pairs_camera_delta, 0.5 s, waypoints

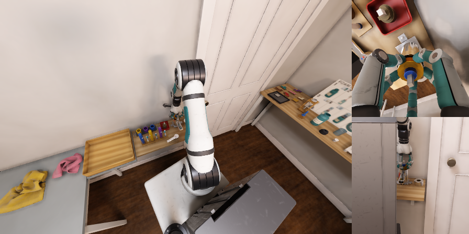R 5 -5 1016, 0 63 78, 89 -35 29, 43, tips 0 -29 145, 25 -13 145, 22 20 145, -12 27 145, -28 -7 145. Camera 900, 0 -63 -78

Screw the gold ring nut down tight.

position x=+0 y=-1 z=-2 rotation rx=-0.1 ry=+0.1 rz=+0.0 grip=+3 thumb thumb_x=+0 thumb_y=-2 thumb_z=+0 index index_x=+1 index_y=-1 index_z=+0 middle middle_x=+1 middle_y=-1 middle_z=+0 ring ring_x=+0 ring_y=+2 ring_z=+0 little little_x=+0 little_y=+1 little_z=+0
